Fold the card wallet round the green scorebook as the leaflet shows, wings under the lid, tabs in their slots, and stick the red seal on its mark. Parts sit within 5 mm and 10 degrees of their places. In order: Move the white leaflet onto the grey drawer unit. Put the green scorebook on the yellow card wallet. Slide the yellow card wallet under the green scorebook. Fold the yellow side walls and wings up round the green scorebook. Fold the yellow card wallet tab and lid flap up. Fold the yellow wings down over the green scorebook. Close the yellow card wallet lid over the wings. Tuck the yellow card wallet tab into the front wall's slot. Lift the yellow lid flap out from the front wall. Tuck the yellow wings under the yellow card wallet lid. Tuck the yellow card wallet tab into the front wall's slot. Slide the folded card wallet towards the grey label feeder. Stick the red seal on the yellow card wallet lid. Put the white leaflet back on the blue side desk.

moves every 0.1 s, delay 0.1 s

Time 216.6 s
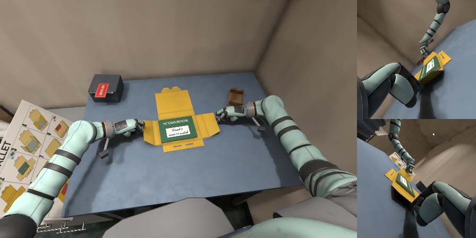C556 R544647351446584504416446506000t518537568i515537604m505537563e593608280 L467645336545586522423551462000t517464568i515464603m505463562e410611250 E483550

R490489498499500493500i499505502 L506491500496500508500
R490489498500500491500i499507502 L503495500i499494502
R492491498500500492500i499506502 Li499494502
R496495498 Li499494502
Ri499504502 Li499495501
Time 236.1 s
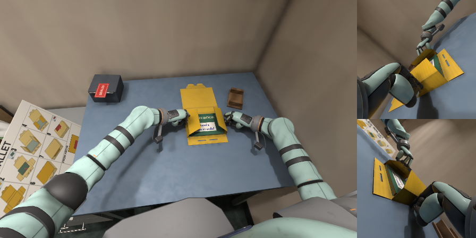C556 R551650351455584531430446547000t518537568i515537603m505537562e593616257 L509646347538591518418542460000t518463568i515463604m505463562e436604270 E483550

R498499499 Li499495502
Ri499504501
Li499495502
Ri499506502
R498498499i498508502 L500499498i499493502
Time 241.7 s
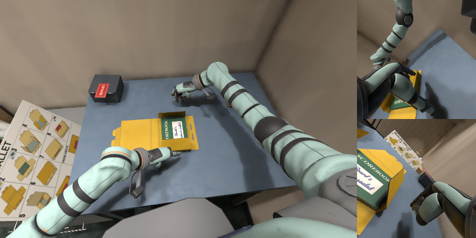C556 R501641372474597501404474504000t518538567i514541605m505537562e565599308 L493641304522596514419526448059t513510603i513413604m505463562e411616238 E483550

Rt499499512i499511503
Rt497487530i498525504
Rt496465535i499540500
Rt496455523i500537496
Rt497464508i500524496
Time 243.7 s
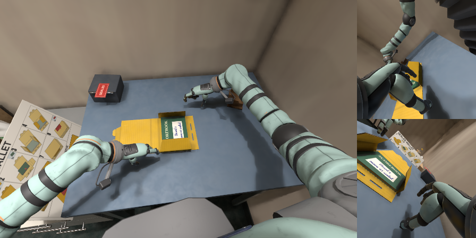C556 R521642369476597502403476506044t513499604i513575598m505537562e579600302 L473639306522597510412525460042t513498601i513423602m505463562e394605240 E483550

R516502487t500506491i500495494 L480501504500504501500t500496493i500504494
R514502485 L481501504500504500500t500495493i500504494
R512502483499500500500t500504494i500496496 L481501505500504500500t500495494i500504494
R510501481t500504495i500497498e511507485 L480502506499504501500t500495496i500504495
R507501480500501499500t499504496i500496499 L480502507499504501500t500495498i500504497
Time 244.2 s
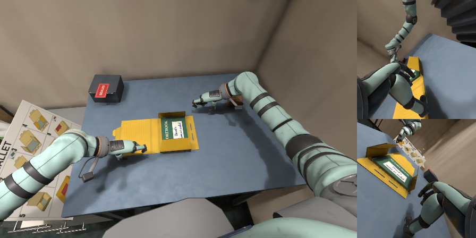C556 R528644361477597502403477507033t513507593i513569591m505537562e587603294 L462641309522597508408523467031t513491591i513430592m505463562e389600241 E483550

R504502479t500505498i500496500 L481502507500504501500t500496499i500504499
R502501479t500505499i500495500 L481502508500504501500t500495500i500505500
R500501479 L482502508500504500500t500496500i500505500
R499501479499500499500t501505499i501495500 L482502509500504500500i501504499
R497500479t501504500 L482503510500503501500t500491498i501509497m500500498
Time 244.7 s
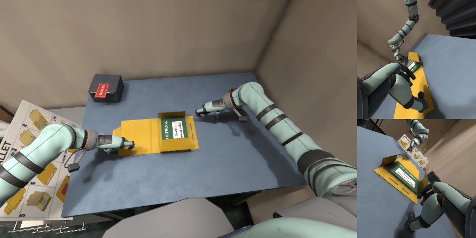C556 R529645350479598502403479509023t513514591i514562591m505537562e593606285 L452643314522597506406523475022t513484590i514437591m505463562e387598244 E483550

R495501480500500500500t501506500i501495500 L482503510500502501500t500499500i500504500m500500501
R493502480500501500500t500502500i500496500 L483503510t501500500i500504501m500500501
R492501480t500504500i500495500 L484504511t501498501i500503502m500500501
R491501481 L484505512t501497501i501504501
R490502482500500499500t501503500i501496500 L485505512t500496500i500505500
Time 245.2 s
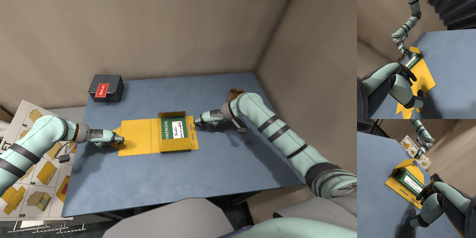C556 R526647340480598502403480510014t514520591i514555591m505537562e596608277 L442646321522597505405522476013t514480591i514444592m505463562e389597248 E483550

R490502484t501503500 L487504510t500496500i500503500
R491502487t500503500i500498500 L489503509i500502500
R493501490499501500500t500503500 L493503506t500497500
R495501493t500504500 L496503504t500499499i500503499
R497506496t500502499i500497499 L496506502t500496498i501506497m500500498
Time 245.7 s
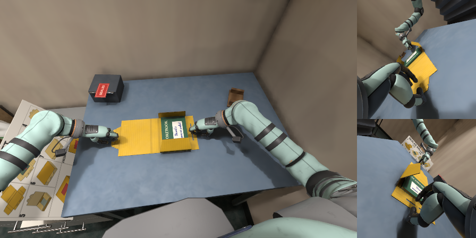C556 R521649333481598502402481511008t514525591i515553592m505537562e595610274 L437648326522597505405522476007t514475591i515448592m505463562e391596251 E483550

R497511498t500501500i500499500e491507497 L497510501t500499500i500499500m499500500
R497511499t500501499i500498499 L500510500i500498501m500500501
R498508499501500499500t501505498i501495498m500500498 L502508500m500500501
R499503499t500501500i500501500m500499500 L501504499
R500500499500500500500t500499501m500500501
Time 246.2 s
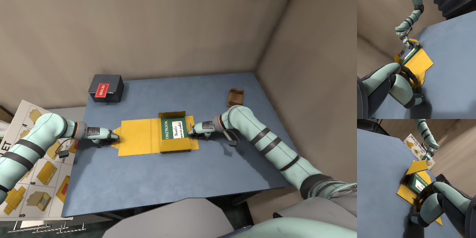C556 R520654333482598502402482511002t515528589i515549590m505537561e592613272 L437653326522598505405522476005t514474590i515448592m505463562e393598252 E483550

Rm500500501
hold
R499499500t500497502 L501499500t501500500
R497499500 L503499500
R494500500500500499500 L505499500
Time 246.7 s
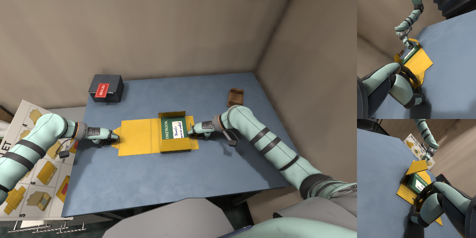C556 R520653333482598502402481511006t515527590i515552591m505537562e592613273 L437653327521598505405522476005t515474590i515448592m505463562e393598252 E483550

R494501500499500494500 L506499501t500500501
R496502500499499489500 L506499501
R498502500499499491500 L505499500499500504500
Ri500502502 L505500500498500510500
R500504499i499503503 L506500501496500514500t501497499
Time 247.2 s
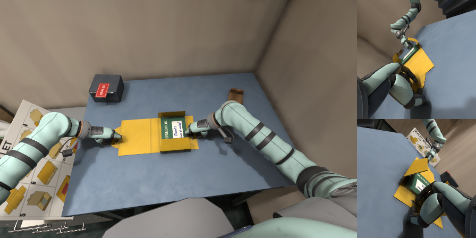C556 R518653334492600501401492510007t515524592i515550590m505536562e591611278 L439653327514599504404515476008t514476592i515448592m505463562e393597254 E483550

Rt500502499 L506499501496500516500t501496499
Ri499504503 L506498500496500516500t501495498
Rt500502498i499505503 L506497500496500516500t501493498
Rt500503498 L505496500496500516500t501492496
Ri499505503 L505496500496500515500t501491496i499499500
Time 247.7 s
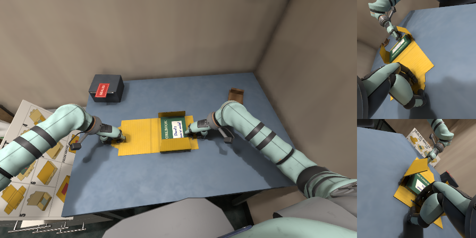C556 R518653334492600501401492510006t514525591i515551591m505536562e591611278 L440653327484599496404483476010t514478593i515448591m505463562e394591262 E483550

Ri499505503 L506496501497500511500t501490495
Rt500503499 L506496501498500508500t502489495
Ri499505503 L507497500499500505500t501493496i500502499
Rt501504499 L508497500t502492496i501504499m500500498
Ri499506502 L508497500t502490495i501506498m500500497
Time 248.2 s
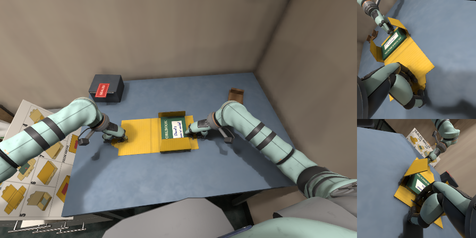C556 R518653334492600501401492510006t514525591i515551592m505536562e591611278 L441652327471595493408470477010t513479593i515449591m505463562e396588266 E483550

Rt501504498 L506497500500500498500i501505498
Rt500500499 Lt500500501i499497501m500500502
Rt500498500i499503502 Lt500503502i499495502m500500502
Rt500498501 L500499499500500499500
Lm500500501
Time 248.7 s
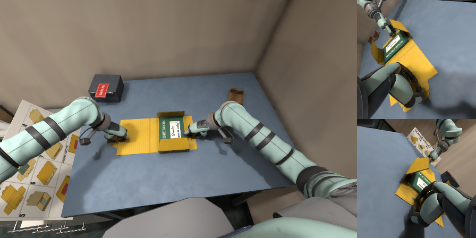C556 R518654333493600500401493510005t515527590i515553591m505536562e591611278 L442651327473596493407472477004t515473591i515448591m505464562e396588266 E483550

hold
Ri499503503 L498499500501500499500
L490498500502500494500
L482498501503501487500
L482499500504501484500
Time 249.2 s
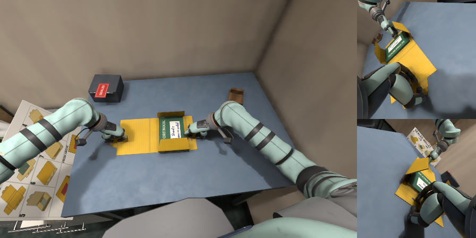C556 R518654333493600500401493510006t515526590i515553592m505536562e591611278 L438651327483598496404482477005t515474591i515448592m505464562e393589262 E483550

L486500499504501483500
L490501499504500482500
L494502499505500483500
L497503499504500485500
L500504499503500488500
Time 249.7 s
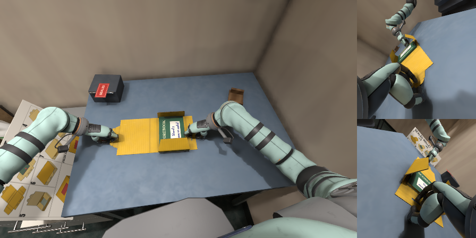C556 R518654334493600500401493510006t515526590i515553592m505536562e591611278 L435653328514599503404515478005t515474591i515448592m505464562e392596255 E483550

L502503500
L503500500
L505499499500500500500
L505499499
L505499500t499500500
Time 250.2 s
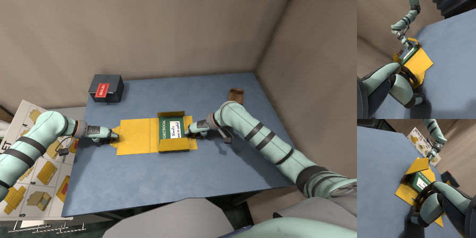C556 R518654334493600500401493510006t515526590i515552592m505536562e591611278 L436653328520598505405520478005t515473591i515448592m505464562e394597254 E483550

L504499500
L503499500
L502498500
L502497500
L502495500
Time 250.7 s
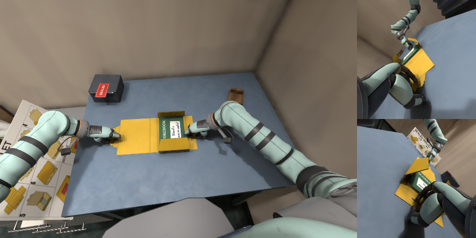C556 R518654334493600500401493510006t515526590i515552592m505536562e591611278 L438653328520598505405520478007t514475591i515448592m505464562e394597254 E483550

L503494500
L503495500t500498499
L503495499t501497499
L503496500
L504497500t501496499
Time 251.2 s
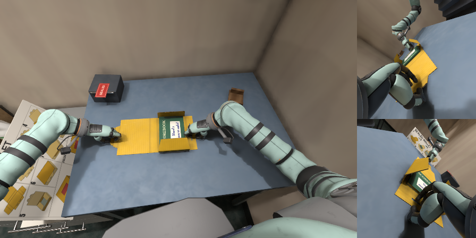C556 R518654334493600500401493510006t515526590i515552592m505536562e591611278 L439651328519598505405520478007t514476591i515448592m505464562e393597254 E483550

L506497500
L507498500t501495498
L507499500t501494498
Ri499505503 L508500500
L508502500t501495499
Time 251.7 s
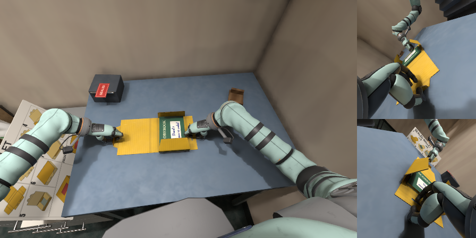C556 R518654334493600500401493510006t515526590i515552591m505536562e591611278 L441651328520598505405520478005t514473590i515448592m505464562e394597255 E483550

L507503500
L506503500
Ri499505503 L504501500
Lt501500500
Lt501501501
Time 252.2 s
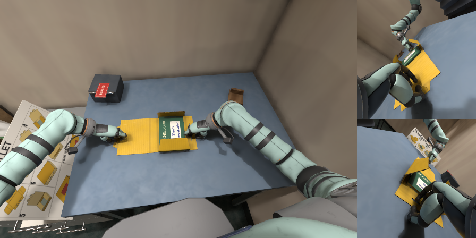C556 R518654334493600500401493510006t515526590i515552592m505536562e591611278 L444652328520598505405520478002t515470589i515448592m505464562e395598255 E483550

Lt500501501
Lt500504501i500497500
L500495499499500502500t500506502
L499492499499499505500t500506502
L495492499t500505501
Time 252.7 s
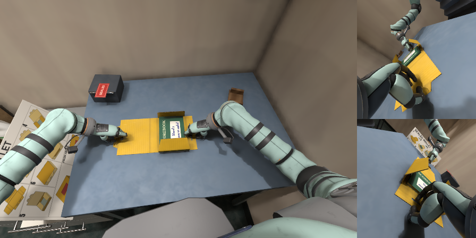C556 R518654334493600500401493510006t515526590i515552592m505536562e591611278 L443650328516599504404516477008t515475591i515445592m505464562e394596256 E483550

L490494499500500501500
L489501499499501501500t499501500
L490507499499500502500t500499500
L495509499
L501508499
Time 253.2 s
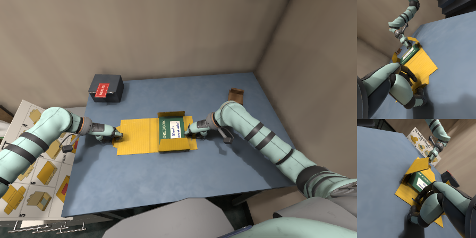C556 R518654334493600500401493510006t515526590i515552592m505536562e591611278 L439652328513599503404514477010t515477591i515445592m505464562e393596255 E483550

L505504499
L506500500
L506499500
L506499500
Lt500499499
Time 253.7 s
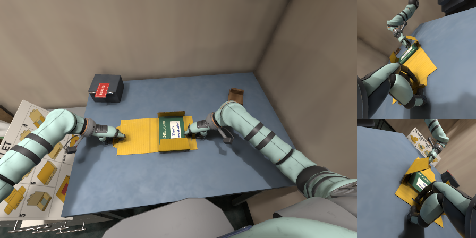C556 R518654334493600500401493510006t515526590i515552592m505536562e591611278 L442653328513599503404513477011t515478591i515445592m505464562e395597256 E483550

Ri498505503 L502498500500500501500
L502497500499500507500
L503496499497500513500t500497499
L504495500496500516500
Ri498506503 L504496500496500517500t500497499
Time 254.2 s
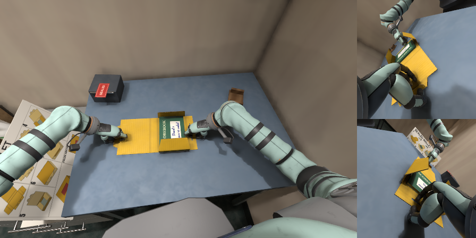C556 R518654334493600500401493510006t515526590i515552592m505536562e591611278 L442653328497600499403497477011t514478591i515445591m505464562e394593260 E483550

L504496500496500516500
L504496500496500516500t500496498
L505497500497500514500
L506497500497500511500t500495498i499499501
L507497500498500507500t500495497
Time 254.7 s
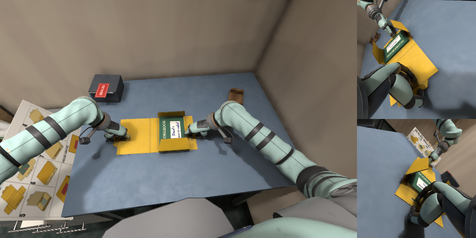C556 R518654334493600500401493510006t515526590i515552592m505536562e591611278 L442652328470595493407469478011t514478591i515445591m505464562e397587268 E483550

L508498500t501494497
L508499500
L507500500
L505501500
Lt501496499
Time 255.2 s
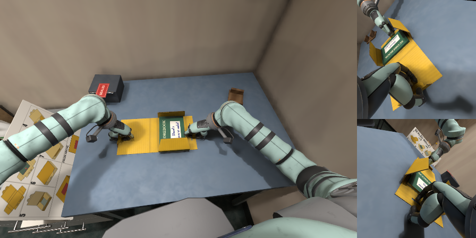C556 R518654334493600500401493510006t515526590i515553592m505536562e591611278 L445651329468594493408467478008t514475589i514445592m505464562e399587270 E483550

hold
Lt501498500
Lt501499501
hold
Lt500501502
L499498499500500498500
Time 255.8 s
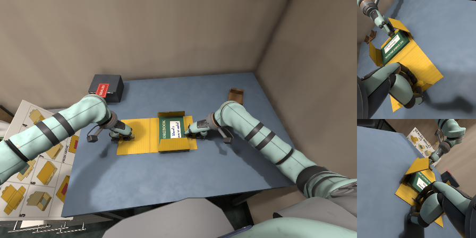C556 R518654334493600500401493510006t515526590i515553592m505536562e591611278 L446651329468594493408467478006t515473589i514445592m505464562e399587270 E483550

L496493499502500491500t500502502
L493490499504500484500
L487493498504500482500t501501501
L483499498504500483500
L485505498504500483500t500501500
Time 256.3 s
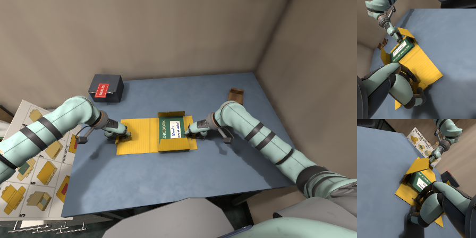C556 R518654334493600500401493510006t515526590i515553592m505536562e591611278 L442649328490599498403490478009t515476591i514445592m505464562e393590261 E483550

R500501499500501501500 L490510499504500485500
R500499499501502507500 L498511500503500490500t499500499
R501497499502502511500 L505508500501500495500
R505497499501501508500i499502501 L509504499
R505499499500500502500i500499500 L510501499
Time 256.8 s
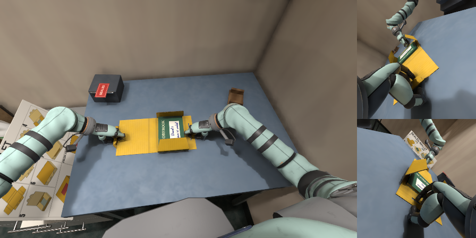C556 R518653333482598502402482512008t515526590i514557594m505536562e592612273 L441653328510599502403510478009t514476591i514445592m505464562e395596257 E483550

R503501499500500497500i501496498 L509499500
R500502500500500495500i501496497 L506499500
Ri501496498 L503499499
hold
R500500499500500499500i500498499 Lm500499501
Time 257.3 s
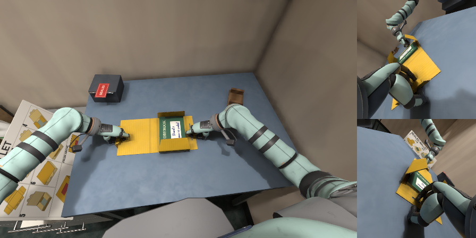C556 R519654334486599502402486512006t515527590i515553592m505536562e592612275 L445654329510600502403510478009t514476591i514445592m505464562e396596258 E483550

hold
hold
Rt499499501
Ri500500501
R498500499 L501499500
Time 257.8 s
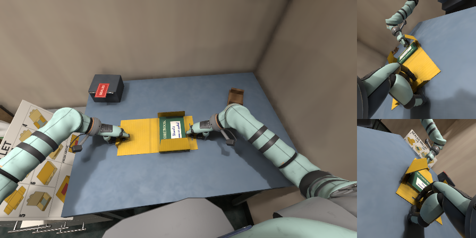C556 R519654334487599502402487512005t515527590i515552591m505536562e592612275 L444654329510600502403510478010t514476590i514445592m505463562e396596258 E483550

R495500499 L502499500
R492500499t500499501
R491500498
R492501498i500501500 Lm500501500
Rt501501501 Lt501499500
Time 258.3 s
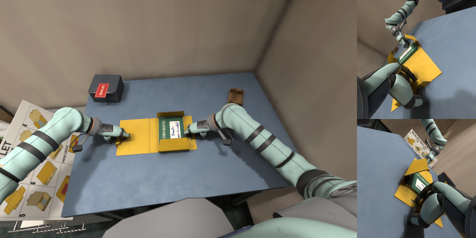C556 R516654333487599502402487512008t514524591i515552592m505536562e590612276 L445654329509600502403510478011t514477591i514445592m505463563e396596258 E483550

Rt501502501
Lt501498499
Rt502504500
R498501499500500504500 Lt501497499
R498500498501499511500t502505500
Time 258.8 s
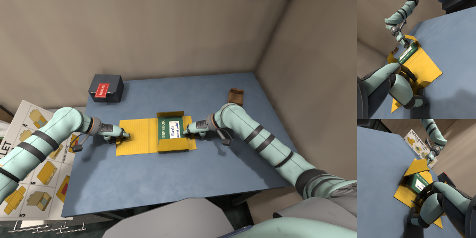C556 R516653334485599502402485512009t514523591i515553592m505536562e590613276 L445654329509600502403510478011t514478591i514445592m505464562e396596258 E483550

R498498498502499515500t502506499e495508484
R498497498502500516500 Lt501496499
R497496499501501515500t503507498
R497494499501500511500t503508498 Lm499499500
R497493499501500507500t503509497 Lt501495499
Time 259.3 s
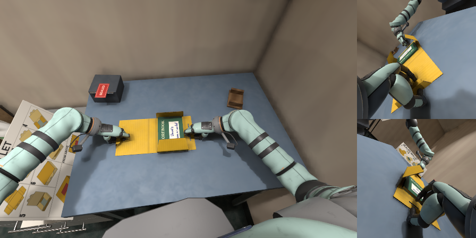C556 R515651333461592504408461510010t514522592i515553592m505536562e589616269 L444654329509600502403510478012t514478591i514445592m505464562e396596258 E483550

R496493498t502510496
R495493498t502511496 Lt501494498
R494493499t502512495 Lt502493498
R493493499
R492493498 Lt502492497
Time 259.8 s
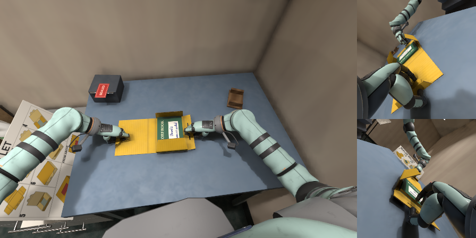C556 R514648333459591505410459510005t515527590i515553592m505536562e589615269 L444654329510600502403510478011t514477591i514445592m504463562e396596258 E483550

R495495499t501504499 Lm501500500
Rt499496502 Lm501501501
R500498499t498494503
Lt500498499
Lt500499499i500501499
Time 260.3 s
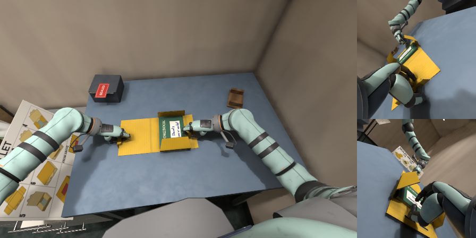C556 R512647333459591505410458510004t515528590i515553592m505536562e589616269 L445654329510600502403510478007t515473590i514444592m505464562e396596258 E483550

hold
R504500502500499496500t500499500 Lt500500499
R509502505499498489500 Lt499500500
R514505506498498485500
R517508504498499484500 Lt499500501i500500501
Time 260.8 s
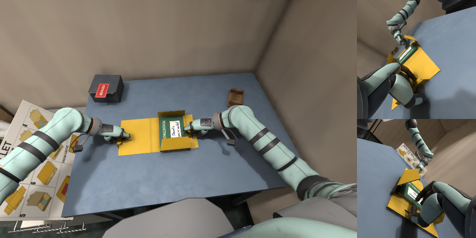C556 R516649335471596502405471509006t515527591i515553592m505536562e592612274 L445654329510600502403510478007t515474590i515445591m505464562e396596258 E483550

R513509501499500487500 Lt500501501
R506509500500500492500
R502507499 Lt500501500m500499501
R499504499500500499500 Lt500501500
R498502499
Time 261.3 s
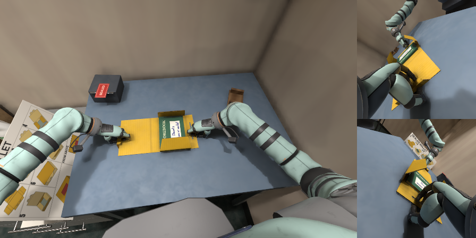C556 R520654335484599502402484509005t515527590i515552591m505536562e593611277 L445654329510600502403510478009t515475590i515445592m506463562e396596258 E483550

Lm499500500
hold
hold
Rt500499501
R499500498i499501501 L501499499i500500499
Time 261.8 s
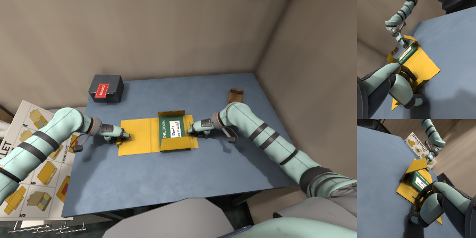C556 R520654336485599501402485509005t515527590i515552591m505536562e592611277 L445654329510600502403510478009t514476590i515445592m505464562e396596258 E483550

R498500498500500502500 L502499498
R496499498500500504500 L503499497
R495500498
R494501498
R493501498 Lm501499501
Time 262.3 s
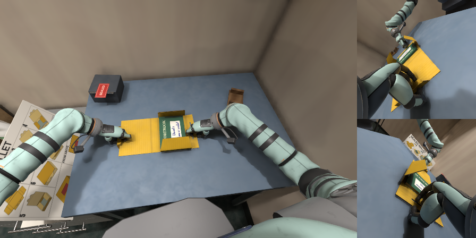C556 R518654335482598501402481509006t514526590i515553592m505536562e591611276 L446654328509600502403510478010t514476591i515445591m505464562e396597258 E483550

R492501498500500502500t501500501
R494501498501500508500
R496501498501500513500
R497501498501500516500
R497501498502500515500t502503501i500499500 Lm500501500
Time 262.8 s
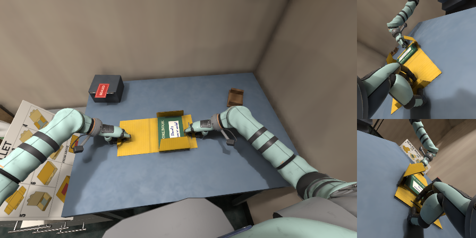C556 R516653335466594503406466509009t514524591i515553592m505536562e590614273 L445654328509600502403510478011t514477591i515445591m506463563e396597258 E483550

R497503498501501510500
Rt503504500
Rt503505499 Lt501497499
Lm499500500
R496505499t503506498
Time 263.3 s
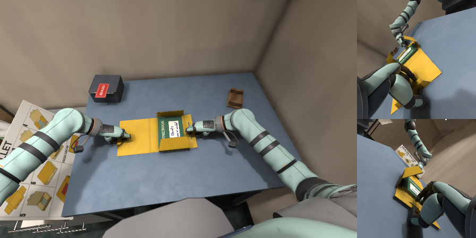C555 R516652335460592504409460509008t513524591i515552592m505536562e590615271 L445654329509600502403510478011t514478591i515445591m505463563e396597258 E483550

R496503499t504506498
R496500499t504506498 Lt501496499
R496497498t503506499
R496495498t503507499e496503498 Lm500500499
R496493498
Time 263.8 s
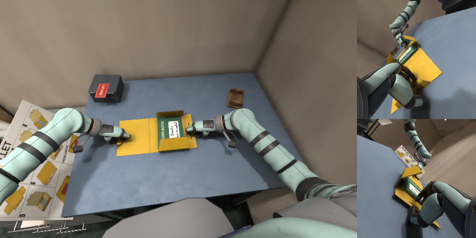C556 R516651335459591504409459509007t515525591i515552592m505536562e590615270 L445654328509600502403510478011t515478591i515445591m505463563e396596257 E483550

R495493498 Lt501495499
R494494498
R494494498t501507498 Lt501494498m501500500
R493494498
R493494498 Lm501500501
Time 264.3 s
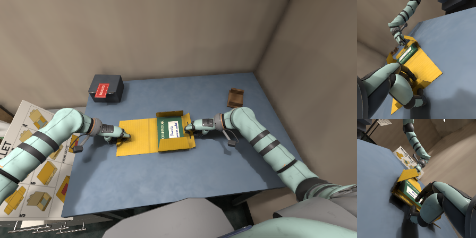C556 R514648335459591504409458509004t516528590i515552592m505536562e590615271 L445654328509600502403510478011t514478591i515445591m505463562e396596258 E483550

Lt501493498
Rt500503499
R499499499t500501499
Rt499500500
Rt499499500
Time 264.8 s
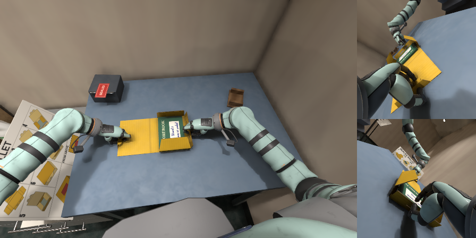C556 R513647334458591504410458509002t516530589i515552592m505536562e589615271 L446654328509600502403510478009t515476591i515445591m506463563e396597257 E483550

Rt499499501 Lm499501500
Rt500498501
hold
Rt500498501
hold
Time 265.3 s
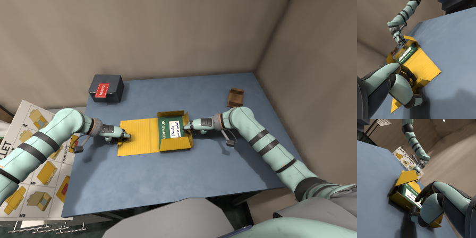C556 R513647334458591504410458509005t515527590i515552592m505536562e589615271 L446654328510600502403510478008t515475590i515445591m505464562e396597257 E483550

Lt500497498
hold
hold
R496500498500500494500
R493502498499499488500
